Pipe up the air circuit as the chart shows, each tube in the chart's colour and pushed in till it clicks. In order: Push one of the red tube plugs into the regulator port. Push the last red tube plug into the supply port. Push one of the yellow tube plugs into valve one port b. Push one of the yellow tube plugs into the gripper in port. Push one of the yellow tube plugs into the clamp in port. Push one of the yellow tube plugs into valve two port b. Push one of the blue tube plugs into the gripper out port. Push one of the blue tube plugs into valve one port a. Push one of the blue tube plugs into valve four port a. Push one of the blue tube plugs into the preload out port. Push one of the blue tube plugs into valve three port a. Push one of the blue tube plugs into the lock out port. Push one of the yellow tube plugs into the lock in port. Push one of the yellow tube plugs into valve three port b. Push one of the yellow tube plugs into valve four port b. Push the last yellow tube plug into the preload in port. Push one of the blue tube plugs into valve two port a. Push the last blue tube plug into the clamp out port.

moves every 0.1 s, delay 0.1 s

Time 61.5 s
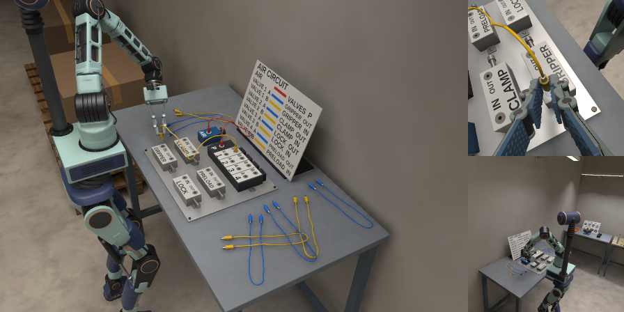C538 R426768634517567428403500476013e368651659

hold
R500499500500500500500
R500500500
hold
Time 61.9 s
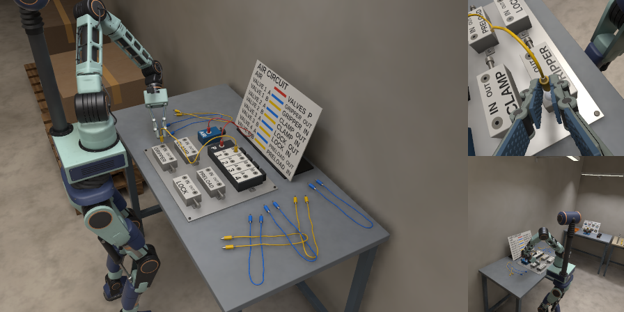C538 R427768634517567428403500476013e368651659

hold
hold
hold
R500504501
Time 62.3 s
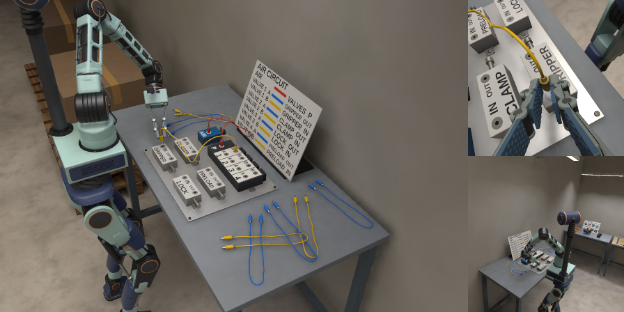C538 R427768634517567428403500476013e368651659

R500508502
R500509502
R500508501
R500507500
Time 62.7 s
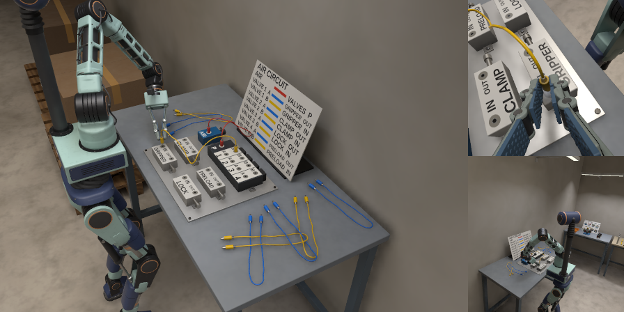C538 R427772635517567428403500476013e369654661

R500507500
R500507500
R500507501
R500507501
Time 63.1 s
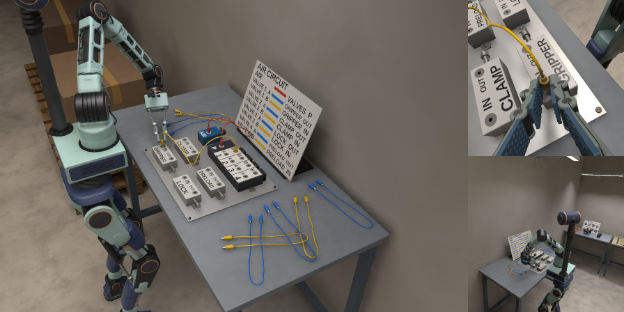C538 R427774635518567428403500476013e369656663

R499508501
R500509501
R500509501
R499507502
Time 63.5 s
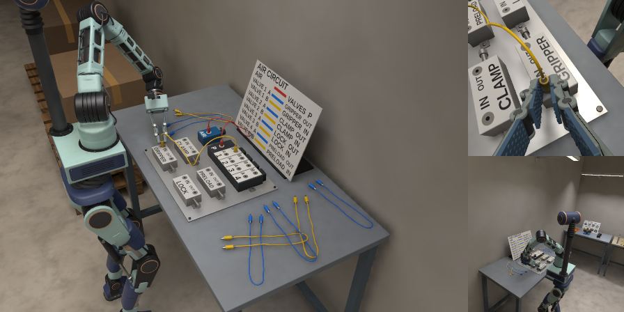C538 R427776635518566427403500476013e369657664

R499508502
R500508501
R500508500
R500507499
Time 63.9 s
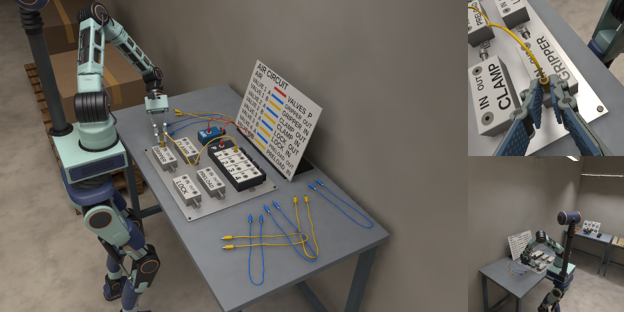C538 R427776635518565427403500476013e369658665

hold
R500504499
R499501500
R499500500
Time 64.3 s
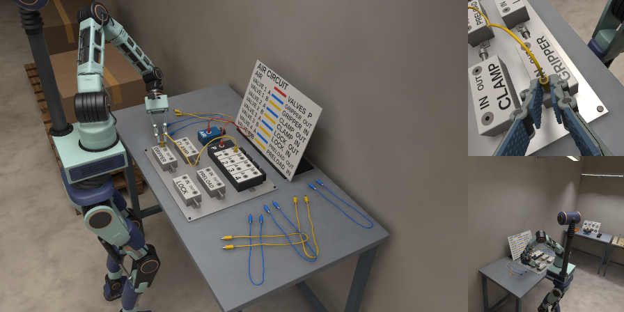C538 R427776635518567428403500476013e369657664

R499499500
hold
hold
R499499500500500500510
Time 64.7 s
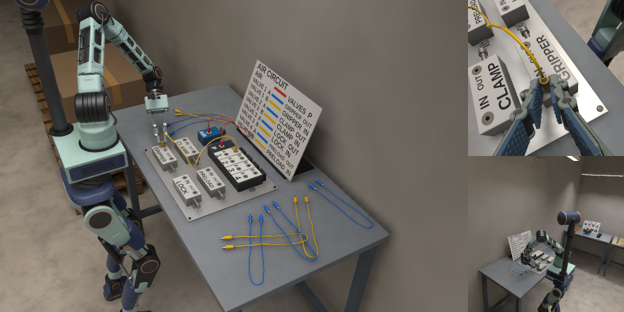C538 R427776635518567428403500476013e369656664

hold
R500499500
hold
R499494505
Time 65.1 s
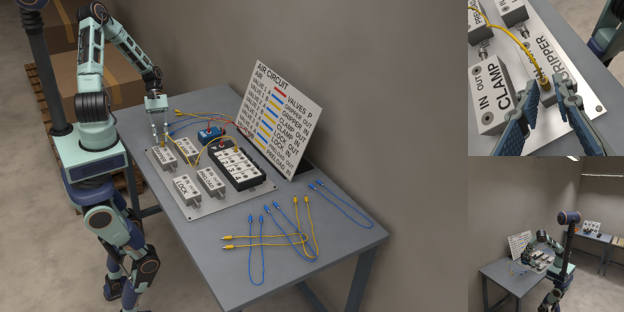C538 R426775635518567428403500476023e369656663

R497485514
R495477520
R494476521
R496474523501500500500
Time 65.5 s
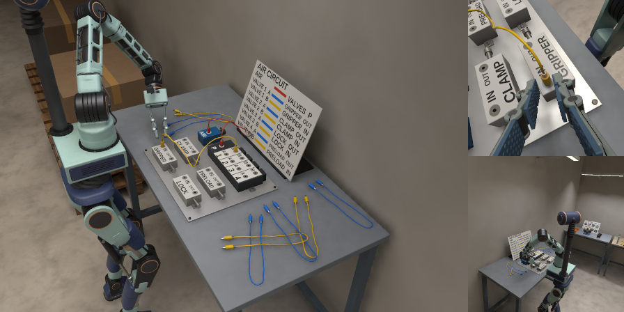C538 R425767642518568428403500476023e367652659

R498472526503498501500
R504476532510494504503
R514485541519488507500
R520494545525484510503
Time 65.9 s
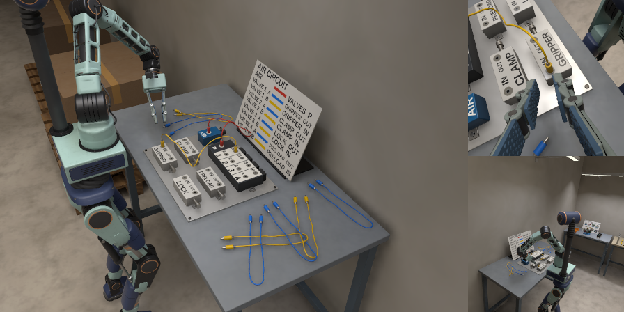C538 R425757654520576438405499469026e369642649

R521501546527482512500
R521505545528481515500
R520507542528481517500
R521507542528480520500
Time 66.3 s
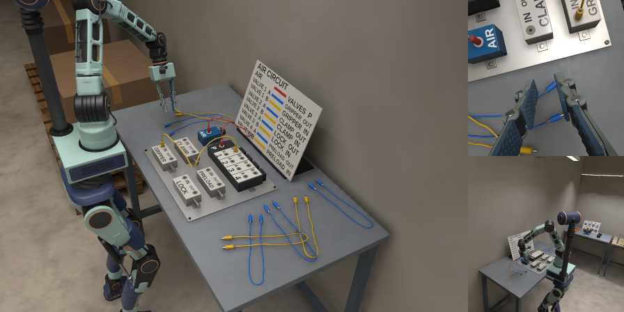C538 R434758673513596477417498445028e382634638

R521507541526480521500
R522509543524481523503
R521511544522482524503
R522515544521482525500
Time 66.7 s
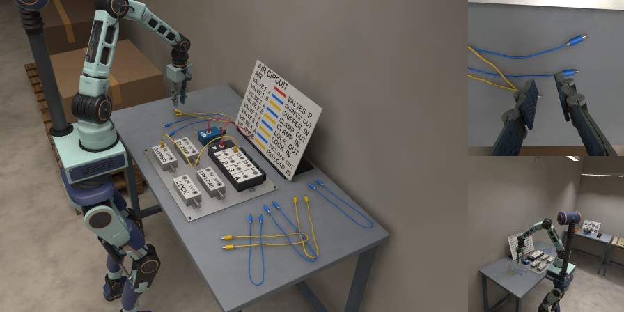C538 R444762693478597514439498421031e406641639

R522519542517484523500
R517525534512489517500
R509530521
R503526509
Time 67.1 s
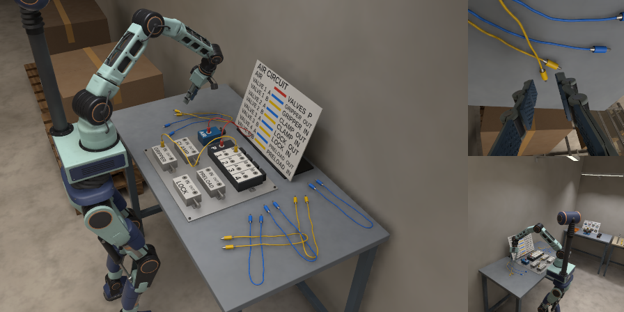C538 R452770706454586523454499411031e428661646

R500514503
R500504501501501500500
hold
hold
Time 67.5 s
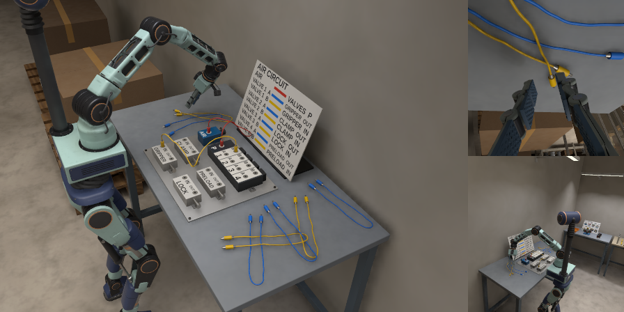C538 R452775708453585524454500411031e429664647

R490504504503501505494
R481508508506501510490
R478513509507502513500
R478515510508502515500
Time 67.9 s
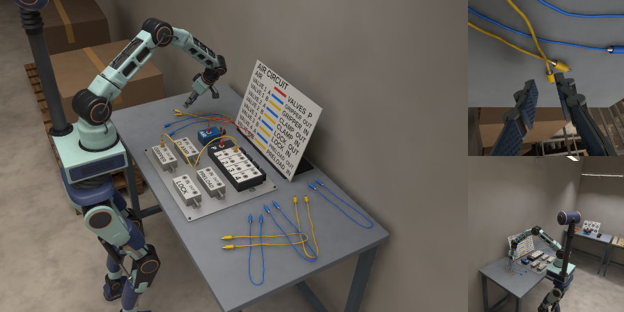C538 R447777710446579529452500412021e433668646

R480517509508502513500
R483519507506502510500
R488518505503501506500
R493515503
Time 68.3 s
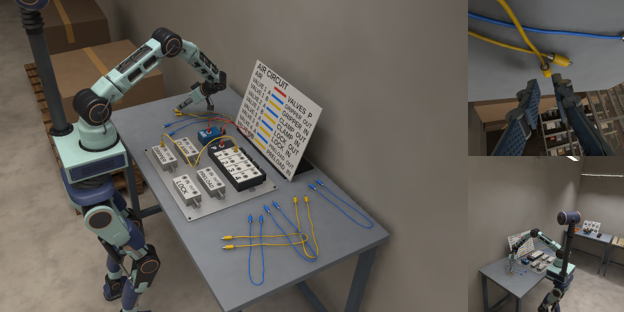C538 R438786714434565538450499413021e440677646

R497511502
R499508500
R500504500
hold
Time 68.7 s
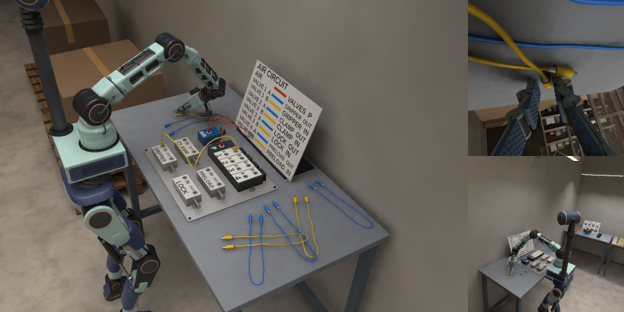C538 R437789714433564538450500413021e441680646

hold
R500502500500500500479
hold
hold
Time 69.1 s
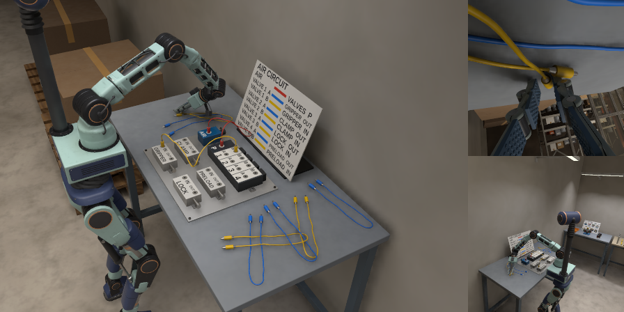C538 R438789714433564539450500413015e441680646

R500502499
hold
hold
R500497499
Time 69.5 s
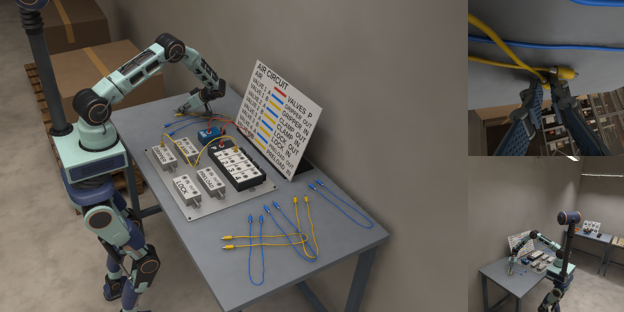C538 R438789714433564539450500413013e441680646

R500481497
R500461495
R500449487
R500448477
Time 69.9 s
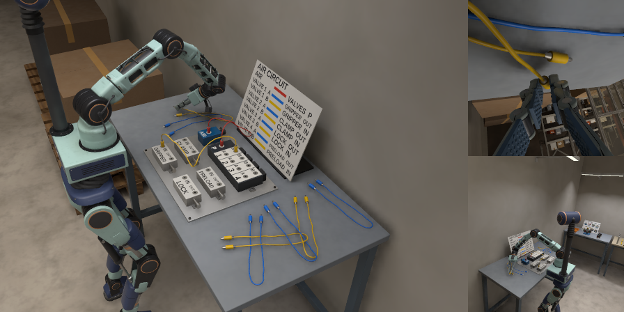C538 R437778713434564539450500414013e437668642

R499453467499500500500e483459478
R499459459497499497500
R499468455492499488500
R500477454487499479500
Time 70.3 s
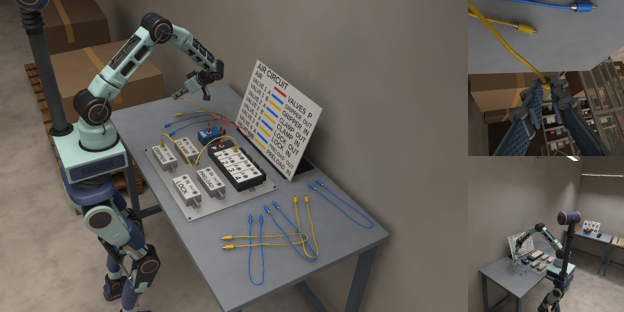C538 R437757695440571536449500414013e426649632

R500484454483499472500
R500490455480500470500
R502494457480500469500
R504497457480500469500
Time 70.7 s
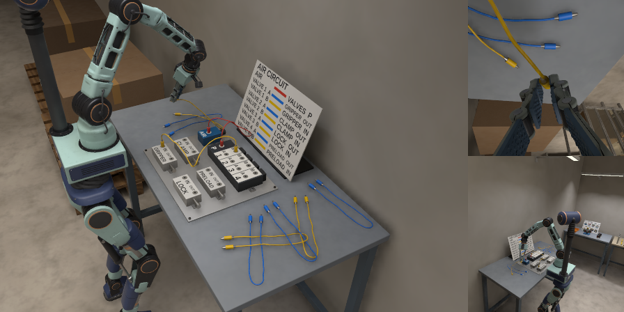C538 R438752676476596514449500414013e401631622

R504500457480500468500
R505504458480500469500
R506508459480500469500
R508514462481500470500
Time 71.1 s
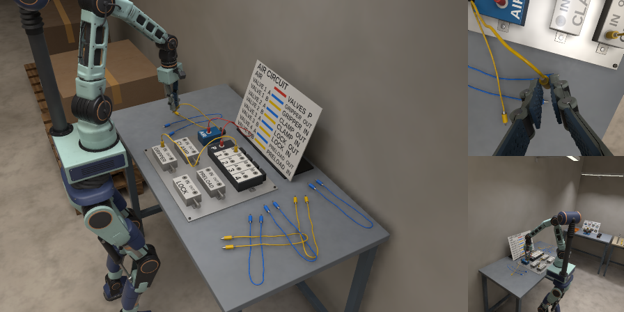C538 R439754657520597487448499415013e385626616

R511522467483499471500
R513527474486499475500
R514528482490500483500
R512524489494500490500
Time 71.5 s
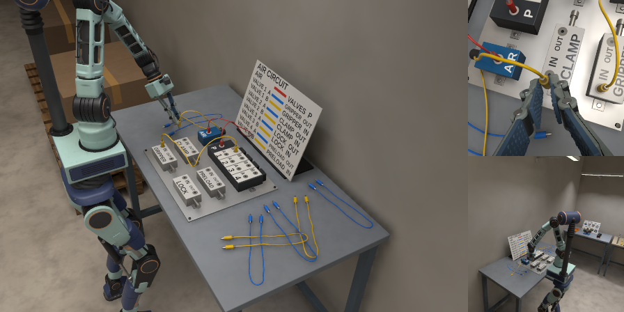C538 R444764646551580468448500415013e380632634

R507514495
R502505498500499498500
hold
R500500500500500500500
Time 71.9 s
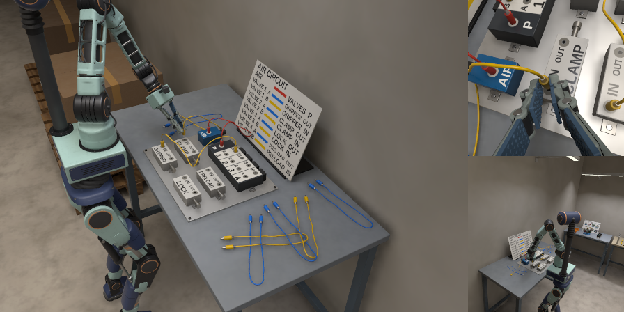C538 R446768644555577467448500414013e379635640

hold
hold
R501505501503500498500
R501509501505500496500
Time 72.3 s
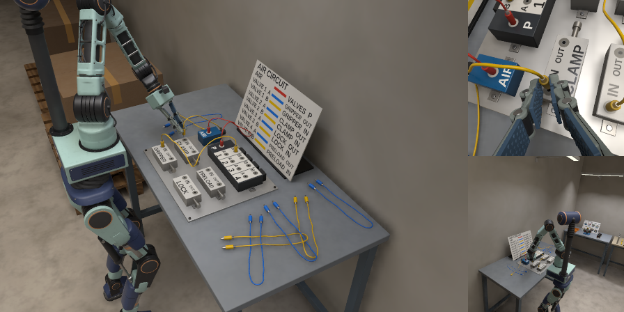C538 R446768645555577467448501415013e379636641

R500509501
R499507500
R500507500
R500506500
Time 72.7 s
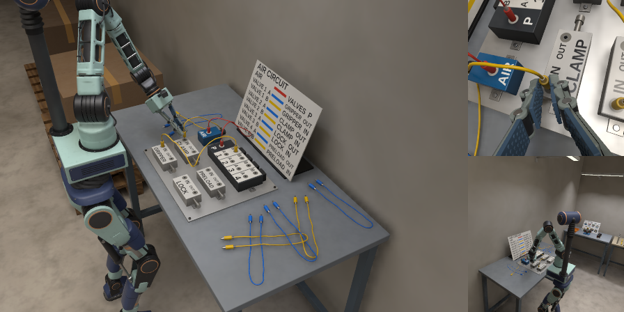C538 R446772645557576470448505415013e377638645

R500504500
R500504500501500500500
hold
hold
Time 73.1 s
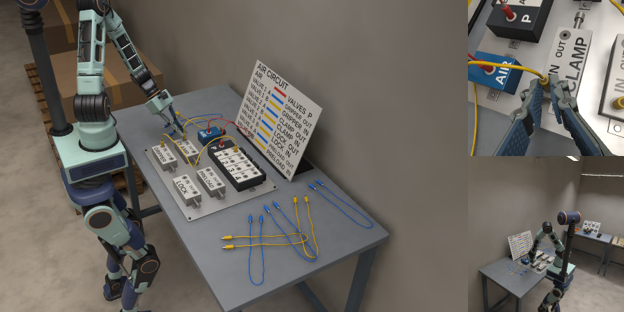C538 R446773645558576470448506415013e377639646

hold
hold
R500503501
R499505501
R499506501
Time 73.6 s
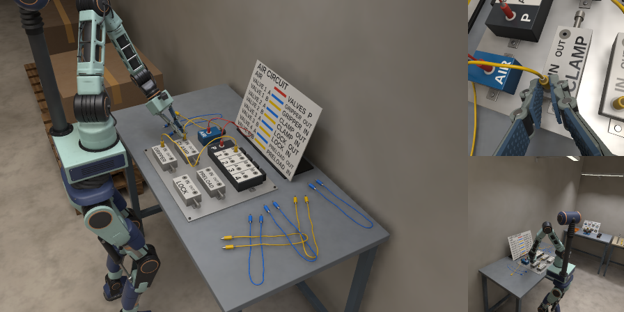C538 R446774645558576470448506415013e376640647

R499508501
R499509501
R499509502
R499508502
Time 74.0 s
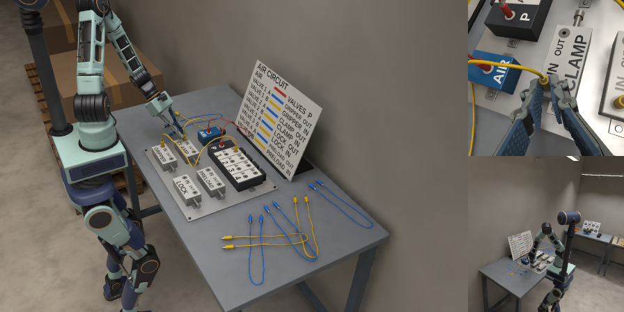C538 R446775645558575470448506415013e376642649

R499508501
R500508501
R501508500
hold
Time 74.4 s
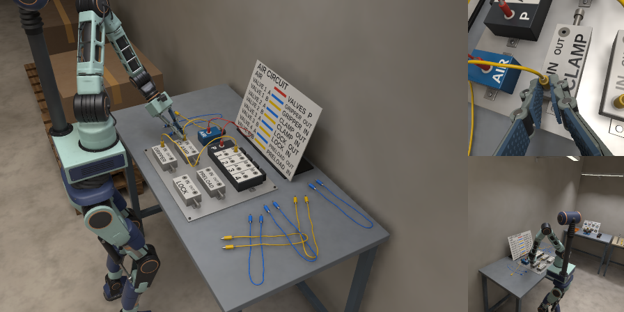C538 R446775645559575470448506415013e376642649

R502507500
R501504500
R501502500
R501500500
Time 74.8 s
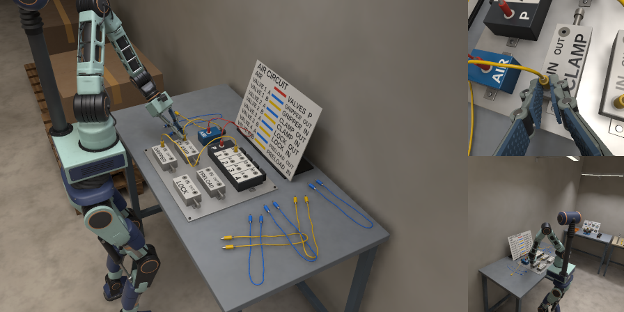C538 R446775645558576470448506415013e376641648

R501499500
hold
hold
R500499501500500499510
